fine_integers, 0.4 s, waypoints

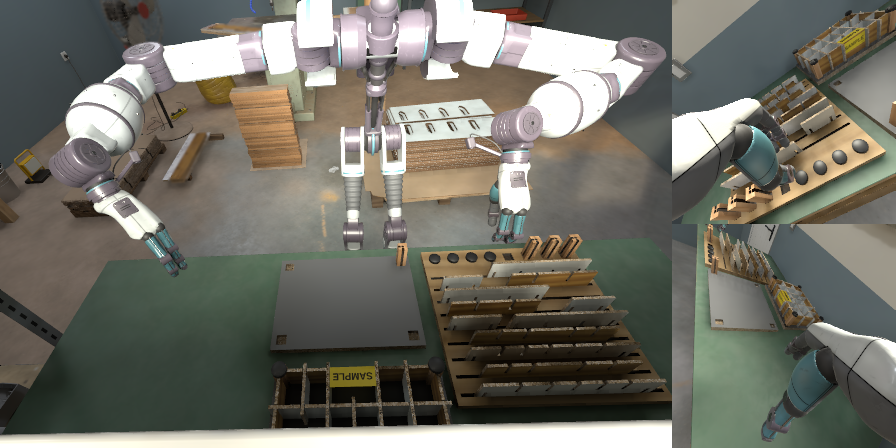R 623 -576 186, 0 0 -100, 66 75 0, 119, tips 21 -14 152, 30 130 154, 6 130 155. L 557 259 145, 1 -1 -100, -100 1 -1, 34, tips 21 -31 153, 30 -85 155, 6 -85 154. Base. Camera 1139 -123 772, -70 -4 -71, 1 100 -6
62323,-57556,18638,11098,29368,-41,11900,2133,-1361,15190,2993,12960,15360,577,13027,15451,55742,25860,14455,-22129,22248,-196,3387,2125,-3078,15291,3027,-8510,15477,558,-8499,15419,0,0,0

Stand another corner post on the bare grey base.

62373,-57532,18643,11099,29369,-62,11900,2124,-1353,15192,2996,12954,15362,572,13022,15453,55635,41200,13427,-22065,22276,-70,3381,2123,-3090,15292,3023,-8548,15474,560,-8506,15415,-8,-3,1
